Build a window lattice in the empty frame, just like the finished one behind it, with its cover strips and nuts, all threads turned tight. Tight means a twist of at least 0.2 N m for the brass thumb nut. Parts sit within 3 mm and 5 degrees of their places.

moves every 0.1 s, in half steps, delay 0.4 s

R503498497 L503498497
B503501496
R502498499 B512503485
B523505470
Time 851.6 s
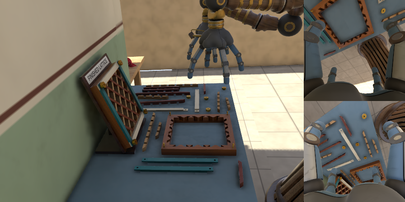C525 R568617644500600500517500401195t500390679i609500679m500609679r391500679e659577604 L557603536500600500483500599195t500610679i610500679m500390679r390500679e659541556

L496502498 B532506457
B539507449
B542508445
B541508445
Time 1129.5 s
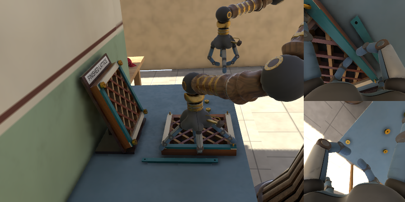C525 R589636646500600500401500516032t500474662i646500658m500526663r354500658e678554699 L532670498504600500501500400024t500521662i643500660m500477663r352500655e573566410

hold
L502498499501500502500r501500501
hold
Li500500501
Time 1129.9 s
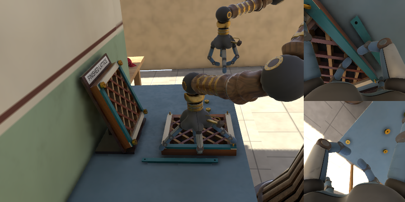C525 R589636646500600500401500516032t500474662i646500658m500526663r354500658e678554699 L532670498503600500501500400031t500525662i645500659m500474663r353500656e573566410

L502498499
L502494499
L500482500
L496468498e489480496
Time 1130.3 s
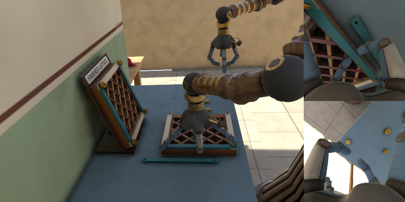C525 R589636646500600500401500516032t500474662i646500658m500526663r354500658e678554699 L532670498503600500501500400032t500526663i647500657m500474663r354500657e573566409

L478464495
L450468489
L426478485500498500500
L412488484500496503500
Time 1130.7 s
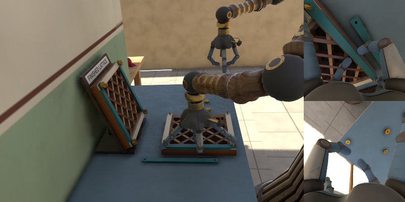C525 R589636646500600500401500516032t500474662i646500658m500526663r354500658e678554699 L532667498503600500501500400032t500526663i645500658m500474663r354500657e572563408

L408494482
L405498482500496503500e467486529
L408508482e468490534
L416520483500498503500e473502537
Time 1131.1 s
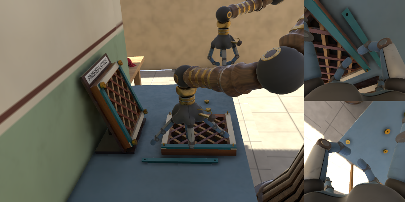C525 R589636646500600500401500516032t500474662i646500658m500526663r354500658e678554699 L519661495503600500502500400032t500526663i645500658m500474663r354500657e567560411

L435532486501498504500e482512535
L460542492e488516530
L481542495500498503500
L495532497
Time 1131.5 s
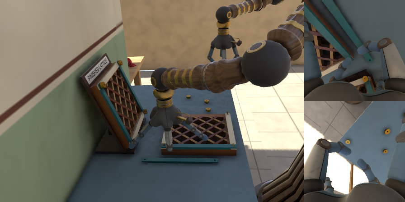C525 R589636646500600500401500516032t500474662i646500658m500526663r354500658e678554699 L498662492502600500504500400032t500526663i645500658m500474663r354500657e560558419

L502518499
hold
hold
hold
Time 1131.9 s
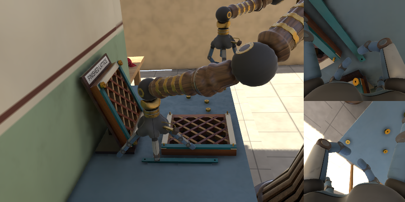C525 R589636646500600500401500516032t500474662i646500658m500526663r354500658e678554699 L489671490501600500505500400032t500526663i645500658m500474663r354500657e559561424

L502514499t500495500m500505500
L502528499
L503524500t500495500m500505500
L502510499t500495500m500505500
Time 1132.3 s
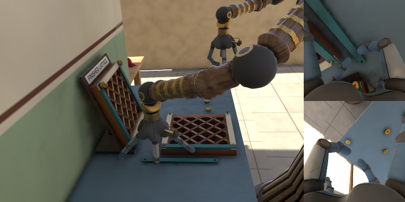C525 R589636646500600500401500516032t500474662i646500658m500526663r354500658e678554699 L489673490500600500505500400032t500526663i645500658m500474663r354500657e559562424

L502504499t500495500m500505500
Lt500499499m500502499
Lt500498497i499500501m500505496r504500503
Lt500496496i494500505m500508494r507500506
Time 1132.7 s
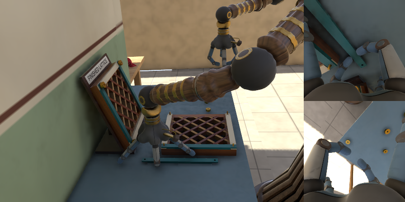C525 R589636646500600500401500516032t500474662i646500658m500526663r354500658e678554699 L489677490501600500505500400021t500520663i645500658m500479663r354500657e559564426

Li490500508r508500506
Lm500507495r508500506
Li502500498r498500498
Li502500498r498500498
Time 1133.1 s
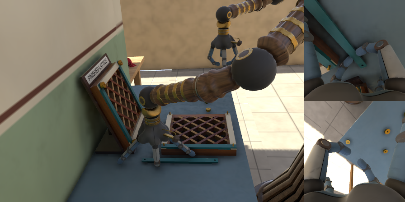C525 R589636646500600500401500516032t500474662i646500658m500526663r354500658e678554699 L489677490500600500505500400019t500519663i644500659m500480663r356500659e559565426

hold
Li502500498r498500498
hold
hold
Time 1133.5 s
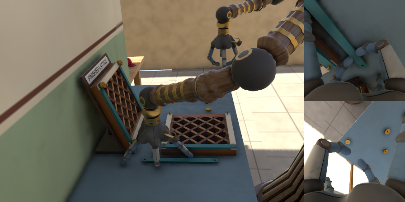C525 R589636646500600500401500516032t500474662i646500658m500526663r354500658e678554699 L489677490500600500505500400019t500519662i638500664m500480662r361500663e559565426

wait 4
L502500493
L500500487
L498500476
L498500468
L497498461
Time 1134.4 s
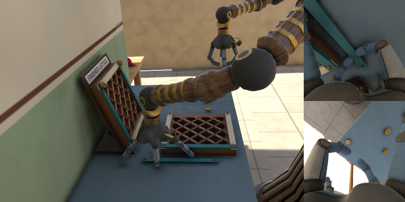C525 R589636646500600500401500516032t500474662i646500658m500526663r354500658e678554699 L489677490500600500505500400019t500519662i641500661m500480662r359500661e560565426

L495498455
L496500460e506492485
L498500468
L500500474
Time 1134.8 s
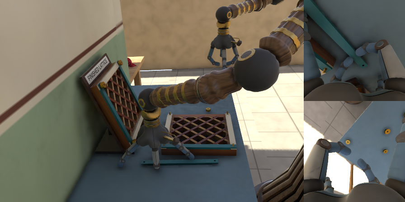C525 R589636646500600500401500516032t500474662i646500658m500526663r354500658e678554699 L488677485500600500505500400019t500519662i641500661m499481662r359500661e561564423

L500500484
L501500492
hold
hold
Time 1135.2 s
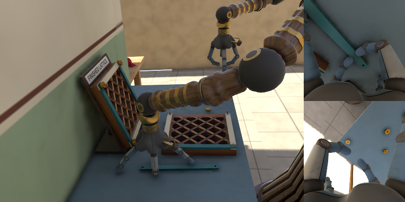C525 R589636646500600500401500516032t500474662i646500658m500526663r354500658e678554699 L487677477500600500505500400019t500519662i641500661m499481662r359500660e563563419

hold
Lt500498499i501500499m500504498r499500499
Lt500499500i500499500m500501500r500501500
Lt500501500i500500501m500499500r500500501
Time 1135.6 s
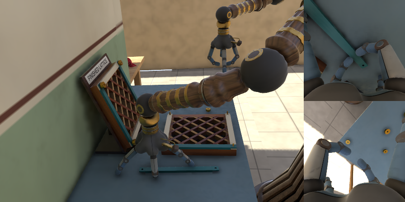C525 R589636646500600500401500516032t500474662i646500658m500526663r354500658e678554699 L487677475500600500505500400019t500519662i641500661m499481662r358500660e563563419

Lt500502500i500500501m500498500r501500500
Lt500503500m500498500
Lt500503500i501500499m500497500
Lt500505500i503500497m500495500r497500498
Li504500496r496500498
Lm501497500r496500498
hold
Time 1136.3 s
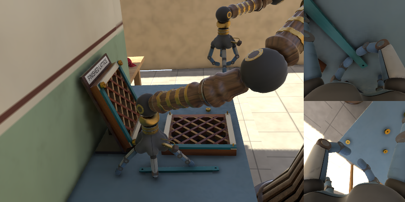C525 R589636646500600500401500516032t500474662i646500658m500526663r354500658e678554699 L487678475500600500505500400024t500522663i642500661m499478663r360500661e563563419

Li505500496
hold
hold
hold
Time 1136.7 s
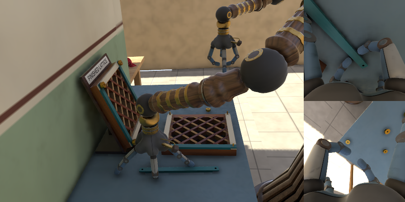C525 R589636646500600500401500516032t500474662i646500658m500526663r354500658e678554699 L487678475500600500505500400033t500526662i641500662m500474662r354500658e563563419

L502496499
L502492499
L502482499
L502470499
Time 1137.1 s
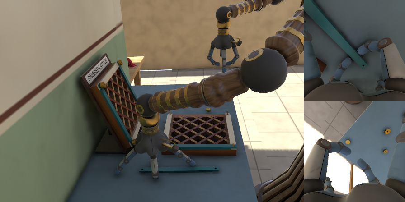C525 R589636646500600500401500516032t500474662i646500658m500526663r354500658e678554699 L487678475500600500505500400033t500526662i646500658m500474662r354500658e563563419

L509456498
L520442496e506468467
L542444494500500503500
L568460491
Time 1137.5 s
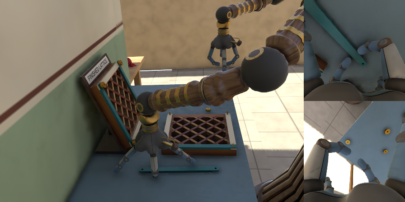C525 R589636646500600500401500516032t500474662i646500658m500526663r354500658e678554699 L487674475500600500505500400033t500526662i646500657m500474662r354500658e563562418

L581488488
L578514488501500502500
L561536492e534516478
L536544497
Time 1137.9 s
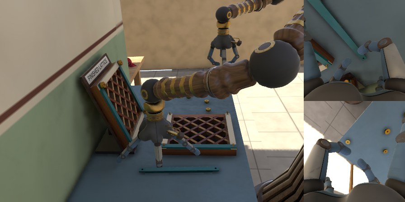C525 R589636646500600500401500516032t500474662i646500658m500526663r354500658e678554699 L496663474498600500505500400033t500526662i646500657m500474662r354500658e568556407

L517540499
L507528499
L503514497
hold
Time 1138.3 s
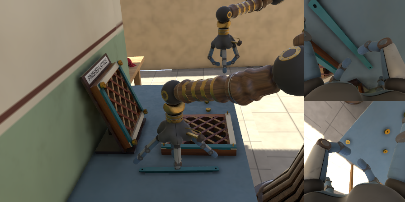C525 R589636646500600500401500516032t500474662i646500658m500526663r354500658e678554699 L509669472497600500505500400033t500526662i646500657m500474662r354500658e576560402

hold
hold
L501500502500498500500
L503500503500494500500
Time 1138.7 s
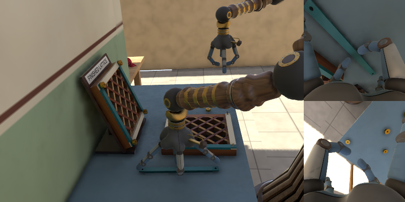C525 R589636646500600500401500516032t500474662i646500658m500526663r354500658e678554699 L509673472498600500505500400033t500526662i646500657m500474662r354500658e577562402

L503500503500494500500
L503498503500494500500
hold
hold
hold
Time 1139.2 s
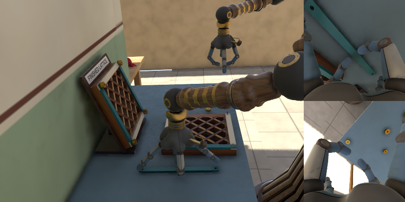C525 R589636646500600500401500516032t500474662i646500658m500526663r354500658e678554699 L509673473498600500508500400033t500526662i646500657m500474662r354500658e577562403

L502514499t500496500m500504500
L500526500
L501524502t500496500m500505500
L502512499t500496500m500505500
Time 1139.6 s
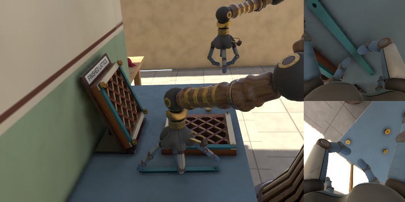C525 R589636646500600500401500516032t500474662i646500658m500526663r354500658e678554699 L510673473498600500510500401033t500526662i646500657m500474662r354500658e577563403

Lt500496500m500505500
L502500499t500496500m500502500
Lt500499499i499500501m500502498
Lt500497497i496500503m500506495r505500504
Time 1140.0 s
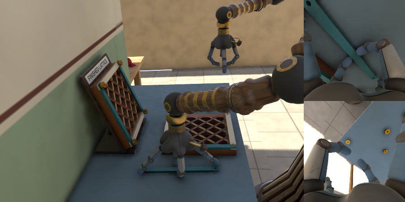C525 R589636646500600500401500516032t500474662i646500658m500526663r354500658e678554699 L509678473498600500510500401023t500521662i646500657m500479663r354500658e577565405

Lt500495495i493500506m500510493r508500506
Lt500495496i492500506r508500506
Li502500498r498500498
Li502501498m500506496r498500498
hold
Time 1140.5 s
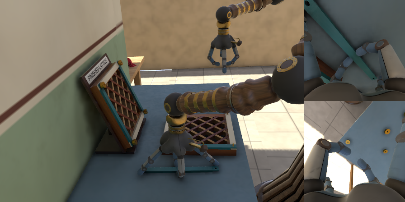C525 R589636646500600500401500516032t500474662i646500658m500526663r354500658e678554699 L509678473498600500510500401019t500519662i643500660m500480662r359500661e577565405

Li502501498r498500498
Li502500498
Lr498500498
hold
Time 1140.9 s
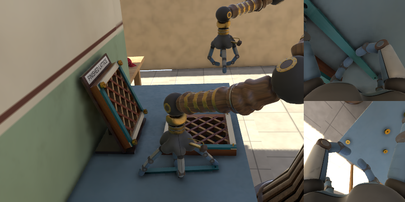C525 R589636646500600500401500516032t500474662i646500658m500526663r354500658e678554699 L509678473498600500510500401019t500519662i644500659m500480662r359500661e577565405

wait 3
L502496499
L502492499
L502484499
L503476500
L503462500
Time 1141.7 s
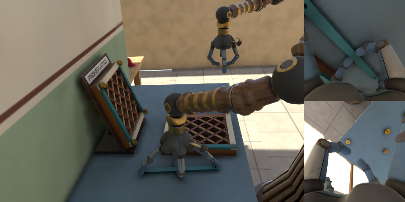C525 R589636646500600500401500516032t500474662i646500658m500526663r354500658e678554699 L509678473498600500510500401019t500519662i645500657m500480662r357500659e577565405

L504448505e493472488
L509434524e485466491
L517428546500502500500
L525444572
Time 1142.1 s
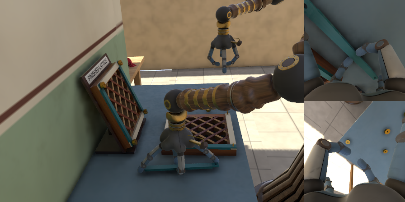C525 R589636646500600500401500516032t500474662i646500658m500526663r354500658e678554699 L510672473498600500510500401019t500519662i646500657m500480662r357500659e577563403

L533468592500504500500
L535488600
L536496602500504500500e460518556
L538500603500504500500e460518561
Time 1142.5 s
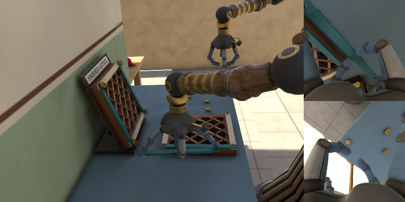C525 R589636646500600500401500516032t500474662i646500658m500526663r354500658e678554699 L513659483497600500509500400019t500519662i646500657m500480662r357500659e574558403

L536500602500504500500e462520564
L538500603502504499500e463522569
L538498603502506499500
L536498602
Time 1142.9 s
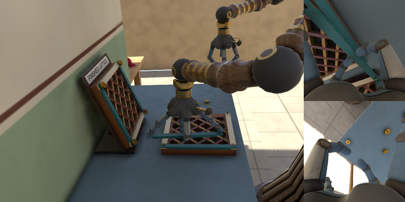C525 R589636646500600500401500516032t500474662i646500658m500526663r354500658e678554699 L521657506497600499506500400019t500519662i646500657m500480662r357500659e566561414

L536500602501504502500
L538500601501504502500
L538500601503504500500e474514585
L535500600501504502500
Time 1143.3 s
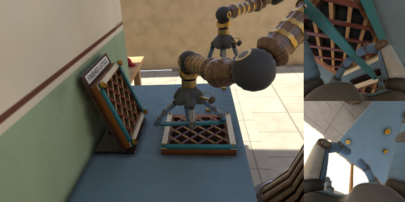C525 R589636646500600500401500516032t500474662i646500658m500526663r354500658e678554699 L529657529498600500503500400019t500519662i646500657m500480662r357500659e558566431

L534504596500504500500
L532514580
L524522561
L513524536
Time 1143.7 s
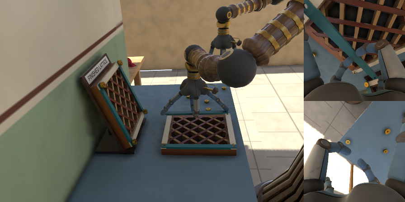C525 R589636646500600500401500516032t500474662i646500658m500526663r354500658e678553699 L537657552497600500500500400019t500519662i646500657m500480662r357500659e552570450

L509522514
L504514502
hold
hold
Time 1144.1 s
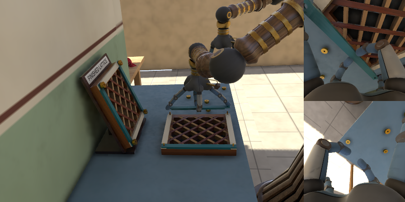C525 R589636646500600500401500516032t500474662i646500658m500526663r354500658e678554699 L542662566498600499499499400019t500519662i646500657m500480662r357500659e552574464

hold
hold
L500502497
L503506497
L503508497501498502500e498500501
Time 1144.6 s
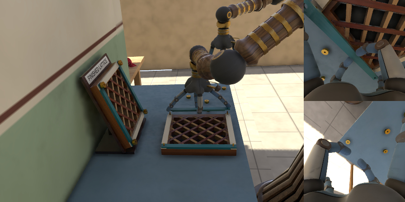C525 R589636646500600500401500516032t500474662i646500658m500526663r354500658e678554699 L542664567498600500499500400019t500519662i646500657m500480662r357500659e553575464

L502510499
L502510499500500500500
L502510499
L502508499
L502508499
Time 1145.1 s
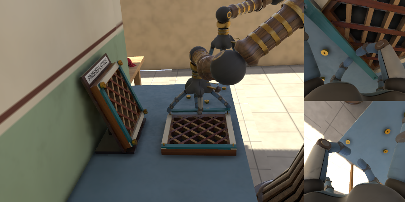C525 R589636646500600500401500516032t500474662i646500658m500526663r354500658e678554699 L542665567497600500500500400019t500519662i646500657m500480662r357500659e553576464

L502510499
L502510499
L502508499
L502506499
